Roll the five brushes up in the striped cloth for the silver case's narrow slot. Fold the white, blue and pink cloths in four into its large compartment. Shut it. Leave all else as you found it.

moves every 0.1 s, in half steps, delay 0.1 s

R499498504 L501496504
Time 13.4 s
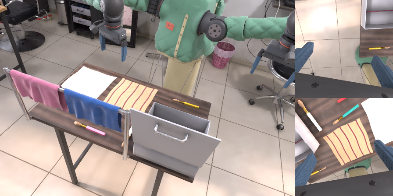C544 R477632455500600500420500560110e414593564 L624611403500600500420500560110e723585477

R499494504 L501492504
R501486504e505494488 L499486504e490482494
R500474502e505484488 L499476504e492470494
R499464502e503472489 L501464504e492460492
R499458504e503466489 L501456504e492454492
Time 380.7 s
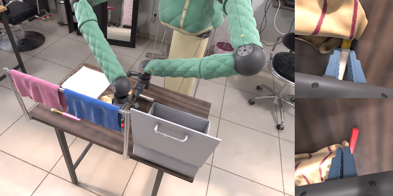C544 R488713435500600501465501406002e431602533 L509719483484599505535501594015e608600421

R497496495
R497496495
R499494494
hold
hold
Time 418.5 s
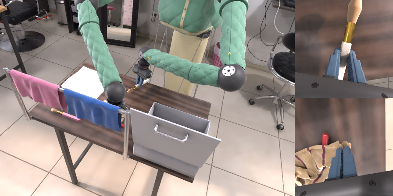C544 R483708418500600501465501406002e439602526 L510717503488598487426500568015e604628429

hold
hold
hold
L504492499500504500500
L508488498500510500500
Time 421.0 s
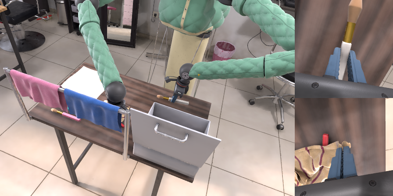C544 R483708418500600500465500406002e439602526 L561710468483598505524500597015e671593428

L526514487498516499500e518504508
L515518494500512500500e500504502
L510528498
L506534500
L505532503
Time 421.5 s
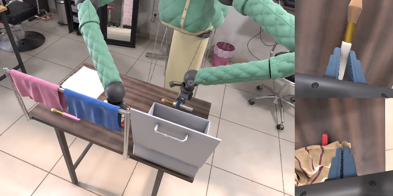C544 R483708418500600500465500406002e439602526 L566715465484598506535500594015e678594431

L500524502
L500512502
hold
hold
hold
L499498504500500500513
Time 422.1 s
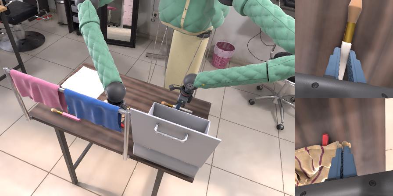C544 R483708418500600500465500406002e439602526 L567721464484598506535500594015e677597431

hold
hold
L500498502
hold
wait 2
L499476502
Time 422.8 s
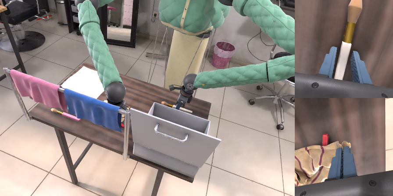C544 R483708418500600500465500406002e439602526 L567721464484598506535500594028e677597431

L497452503
L495438505
L492438508500498500500e503472497
L485448506499486496500
L475462508500474494500
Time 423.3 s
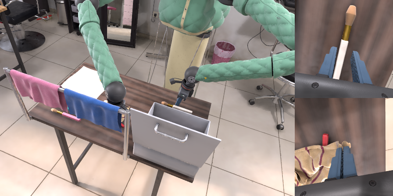C544 R483708418500600500465500406002e439602526 L566709465484598506533500594028e680593432

L464474513500466492500
L453476516499464490500
L441478519499462490500
L431478520500460492500e406508470
L429482520500462492500
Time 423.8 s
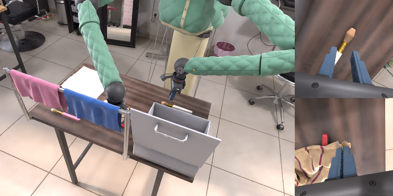C544 R483708418500600500465500406002e439602526 L555703468490599502505498600028e667594427

L425484521500462492500
L425488521500462492500
L428490516500462492500
L430494516500460492500e407520491
L433496513500460494500e416518495
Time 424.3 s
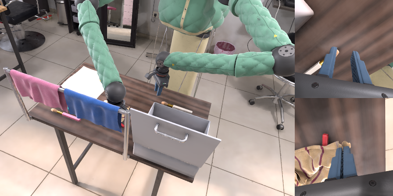C544 R483708418500600500465500406002e439602526 L534700472498600500466499594028e642597421

L436496508500462498500e430520499
L435498504500462500500e436522502
L434500498500460500500e439522503
L431498495500460500500e439518503
L433500488498462500500
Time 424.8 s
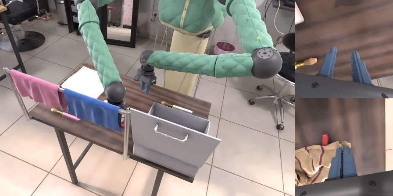C544 R483708418500600500465500406002e439601526 L516700472501600500434500576028e624602421

L434500484498462500500
L439500479500462500500
L447502477500468502500
L456506472499472502500
L462510471498476500500e470512505
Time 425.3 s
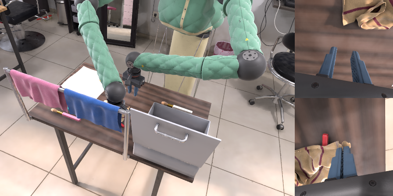C544 R483708418500600500465500406002e439602526 L501701467501600501415500553028e612606422

L467518467498480500500
L469522467500484500500
L476522471500488500500
L482514478498492500500
L491506490498496500500
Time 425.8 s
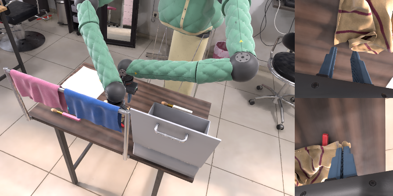C544 R483708418500600500465500406002e439601526 L492706458501600500407500536028e607609423

hold
hold
hold
hold
L516530498
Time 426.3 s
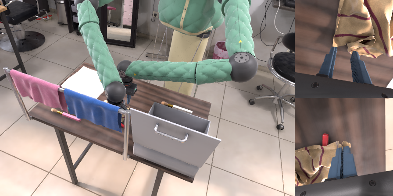C544 R483708418500600500465500406002e439601526 L492707457500600500406500535028e606610423

L529562493e514534507
L525574494e504538509
L508558498e490534511
L501534504e490526509
L499508504e491512504
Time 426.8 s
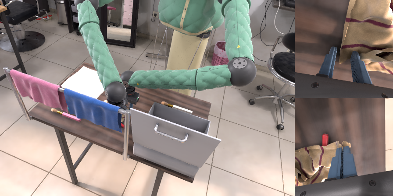C544 R483708418500600500465500406002e439601526 L496722455500600500406500535028e608616425

Le493510504
hold
hold
hold
L500502502500500500495
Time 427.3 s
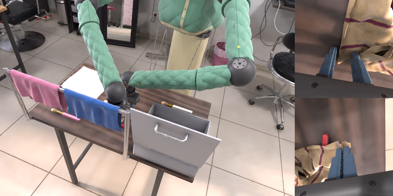C544 R483708418500600500465500406002e439601526 L496721455500600500406500535028e608617425

hold
hold
L503502503500500498495
hold
L503502503500500498495
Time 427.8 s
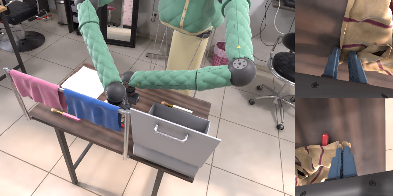C544 R483708418500600500465500406002e439601526 L496721455499600500407499535018e608617425

hold
L501502504500500498496
hold
L502502501500500498497
hold
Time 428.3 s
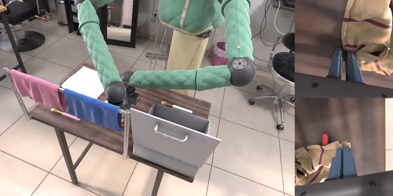C544 R483708418500600500465500406002e439601526 L496721455500600500406500535002e608617425

L503502503500500498497
hold
hold
L501502504500500500505
hold
hold
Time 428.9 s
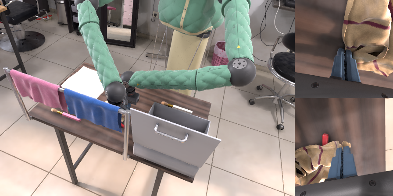C544 R483708418500600500465500406002e439601526 L496721455500600500406500535002e608617425

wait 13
R501486504500500500504 L501488504500500498504
R501472504 L501470504
R501458506 L501450506e497480495
R500450508 L502436508e500470492
R501442510 L502424510e502466491
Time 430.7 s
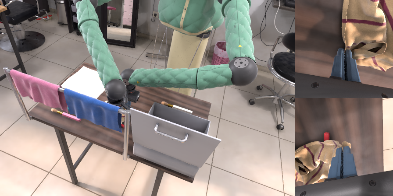C544 R484704418500600500465500406002e438599527 L496717456500600500406500535002e609614424

R501436512 L503418514e502464491
R502434516 L504416517
R501438520 L505418519
R498436523e486474512 L506420525
R496436526500500498500e485472512 L506418531
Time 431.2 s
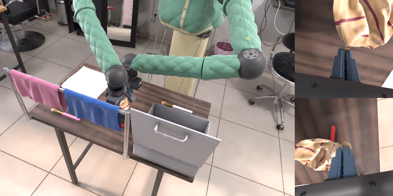C544 R484688421500600500465500406002e433590530 L497696459500600500406500535002e612604421

R497436528e485470514 L507422542e495468495
R500440531 L507422544e493466496
R504436530 L509422545e491470498
R505440530 L514428546e495474497
R506438525 L514430546
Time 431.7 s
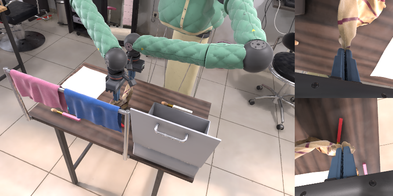C544 R484674428500600500465500406002e426579536 L499677467500600499406500535002e612594420

R509442527 L514430546
R507444527 L516434546
R509450527 L515444544
R508458523e499486502 L512454538
R504462517e502484500 L511462534
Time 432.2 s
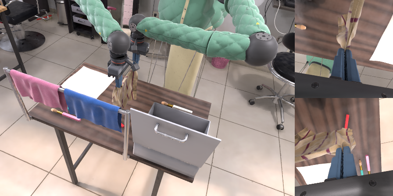C544 R485659434500600500465500406002e422571540 L503660478500600499406500535002e612587419

R503472512e502494500 L509470529e492490502
R501480506 L508480525e496492499
L504488517
R498494499
L502498510
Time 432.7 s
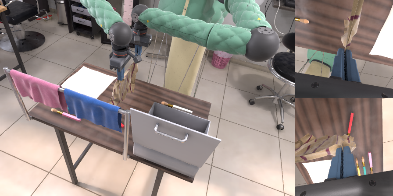C544 R487652438501600502465502406002e421567542 L505652484500600498406500535002e611583419

hold
hold
hold
hold
hold
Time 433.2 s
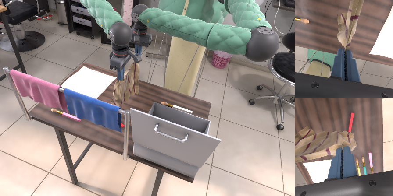C544 R487652439501600502465502406002e421567542 L505652484500600498406500535002e611582419

hold
hold
hold
hold
hold
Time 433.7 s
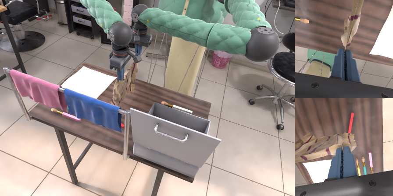C544 R487652439501600502465502406002e421567542 L505652484500600498406500535002e611582419

hold
hold
hold
hold
hold
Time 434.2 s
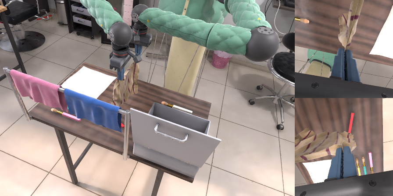C544 R487652439501600502465502406002e421567542 L505652484500600498406500535002e611582419

hold
hold
hold
hold
hold
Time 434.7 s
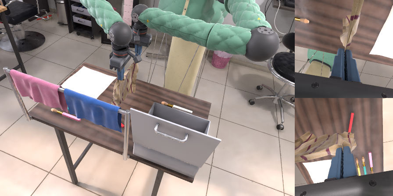C544 R487652439501600502465502406002e421567542 L505652484500600498406500535002e611582419

hold
hold
hold
hold
hold
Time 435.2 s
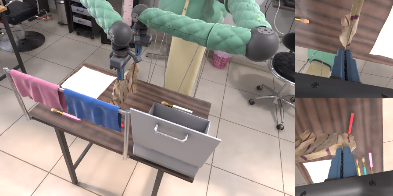C544 R487652439501600502465502406002e421567542 L505652484500600498406500535002e611582419

hold
hold
hold
hold
hold
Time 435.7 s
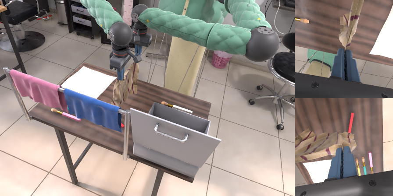C544 R487652439501600502465502406002e421567542 L505652484500600498406500535002e611582419

hold
hold
hold
hold
hold
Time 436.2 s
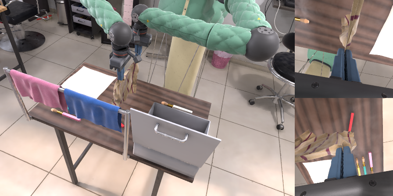C544 R487652439501600502465502406002e421567542 L505652484500600498406500535002e611582419

hold
hold
hold
hold
hold
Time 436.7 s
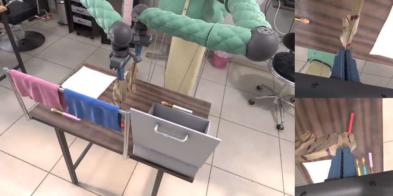C544 R487652439501600502465502406002e421567542 L505652484500600498406500535002e611582419

hold
hold
hold
hold
hold
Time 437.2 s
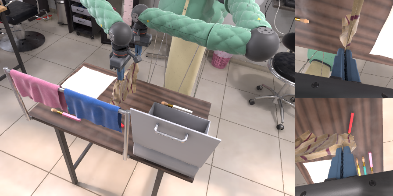C544 R487652439501600502465502406002e421567542 L505652484500600498406500535002e611582419

hold
hold
hold
hold
hold
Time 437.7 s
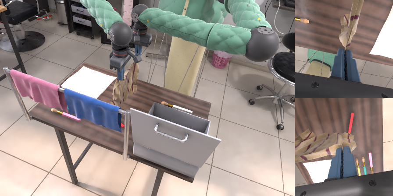C544 R487652439501600502465502406002e421567542 L505652484500600498406500535002e611582419

hold
hold
hold
hold
hold
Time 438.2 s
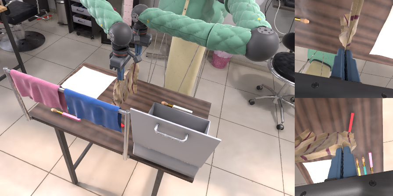C544 R487652439501600502465502406002e421567542 L505652484500600498406500535002e611582419

hold
R495498497496504501505 L504500507504504499505
R491498498496506501500 L505500505504506499500
R489498499497510503500 L505500503502508500500
R487496499497512503500 L507500502502510500500
R488496501496512501500 L508500500502512500500
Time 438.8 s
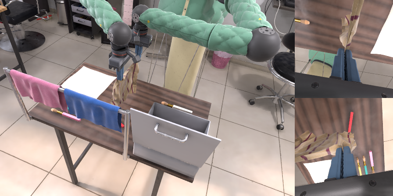C544 R486652439501600501462502408002e421567543 L505652483500600499408500538002e612583419

R486498502496512501500 L508500498502514500500
R484498502498516500500 L509500496501514498500
R484498502498518500500 L511500493501516498500
R483498504498518500500 L510500491502518500500
R481500507498518500500e498506500 L510500491502518500500
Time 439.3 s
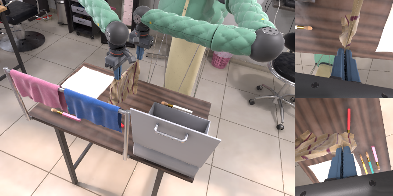C544 R483652439501600501450501413002e419567545 L507652481500600499413500549002e615582419

R481498507498522500500 L512500489502520500500
R481498507498524500500 L511500487500522500500
R481500507498524500500 L513502484500524498500
R479500507498522500500 L513502484500524498500
R479498507500524500500 L510502483502524500500
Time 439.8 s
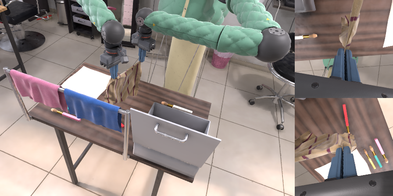C544 R479652441501600500435501424002e417566548 L510652477500600499424500565002e620582419

R480498509500524500500 L510500483500522500500
R482498509500524502500e500506500 L510500483500522498500
R482500511499524502500e500504500 L510500483500524498500
R484500510498524500500e499502502 L510500481500524500500
R483500513498524500500e497508503 L509500479500524500500
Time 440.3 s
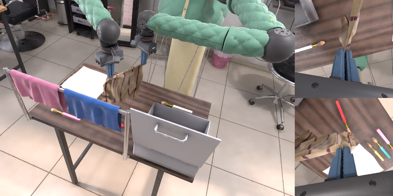C544 R475653443500600500421500439002e415565551 L513653472500600500439500579002e625582419

R485498512500522500500e497510503 L507502480500522498500
R485498512500524500500 L507500480500522498500
R485500514500524500500 L505500480500524500500
R487500514500524502500 L505500480500524500500
R487500514500524502500 L505500480500522498500e506496499
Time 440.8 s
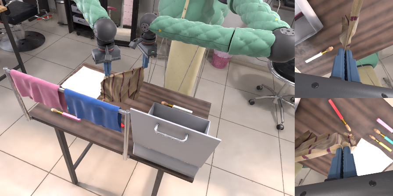C544 R471653446501600500410501457002e413565554 L514653466500600500457500590002e630581419

R487500514498524500500e498510500 L505500478500522498500
R487500516498524500500e497506503 L502500477500524500500
R489496515500524500500e498502500 L502498477500524500500
R492502517500522500500e500508500 L505504478500524498500e505518503
R491498515500522500500e499506502 L500500477500524498500e501516498
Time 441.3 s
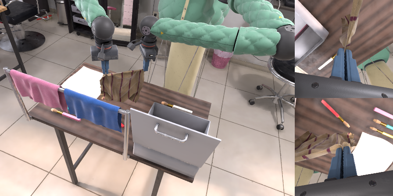C544 R469653449501600500403501477002e411564557 L515653460500600500476500597002e633579419

R491500515500524500500 L500502477500522500500e496506501
R491500515500524502500 L498498476500522500500e500504500
R494500516500524502500 L498498476500522500500e498502499
R496498517500524500500 L498500478500524498500e496504499
R496500517500522500500e500512498 L498502478500524498500e494506500
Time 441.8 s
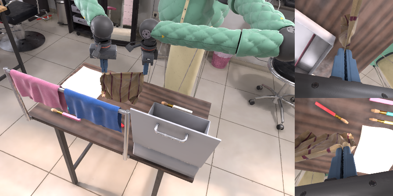C544 R467654452500600500400500495002e410563560 L515653454500600500495500600002e635579419

R496498516500522500500 L496500476500522498500
R497500513500524500500 L493498473500522500500
R497500513498522500500 L493500473500522500500
R498498509500514500500 L496500484
L499498496
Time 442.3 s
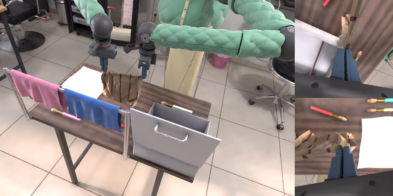C544 R467654455501600500401501516002e408563563 L513654447500600500516500599002e635580419

hold
hold
hold
R499498504
hold
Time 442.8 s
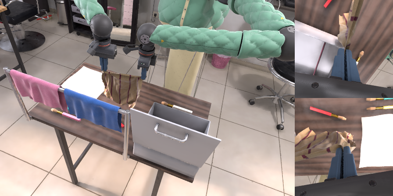C544 R466654456501600500402501520002e408563563 L513654445500600500519500598002e635580419

R499498504499502502500 L500498502500504500500
R500498508499510502500 L496498493500510500500
R501498512500518500500 L493498481498518500500
R500498516500520500500 L493498481498522499500
R503502520498518500500 L496502493498520499500
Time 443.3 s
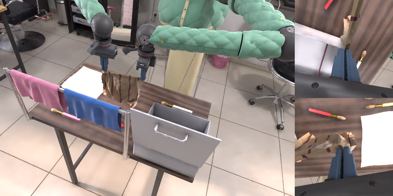C544 R467654457500600500404500527002e408563564 L512654443500600500526500597002e635580419

R507520529493512504500e494512508 L503518514492512502500
R514538538487506505500e491516513 L512534532487504505500
R515546542485502506500e489524515 L517542543485500506500
R515548544487500505500e488528518 L518546547485500506500
R515548544489498505500e489530515 L516546546486500503500
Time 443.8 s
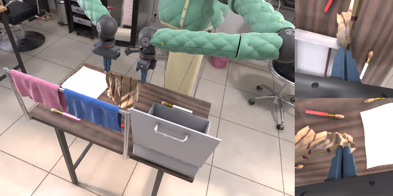C544 R469661464497600492407500536002e405564568 L513661447497600493535508593002e635582419

R515546544489500505500e488530518 L515546544488500503500
R513544542487500505500e493530512 L515544544489500505500
R515546544489500505500 L517544543487500505500
R516544546489500505500 L518544545487500505500
R515542544489500505500 L515542544488500503500
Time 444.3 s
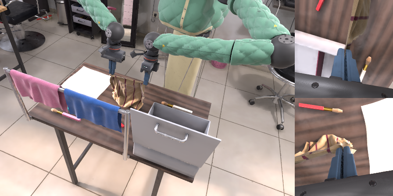C544 R473674475493598482406500535002e402570574 L518674458493598481534520592002e634589419

R516544546489500505500 L516542546488500503500e475526500
R516544546489500505500 L518542545488500503500
R516544546488500503500 L518542545489500505500
R516542546489500505500e494540516 L518542547489500505500
R518542545489500505500e494540516 L518540547489500505500
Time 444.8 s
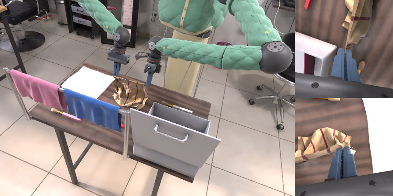C544 R477685485490596473406500535002e399580579 L521684467490596472534530589002e629597420

R518542545489500505500e496544516 L520542546488500503500
R518542547489500505500e497552519 L518540545488500503500
R516540546489502505500e497550519 L518542545488500503500
R516540546489502505500e499550519 L517540543489500505500
R518542545489500505500e499552521 L518542545491500504500
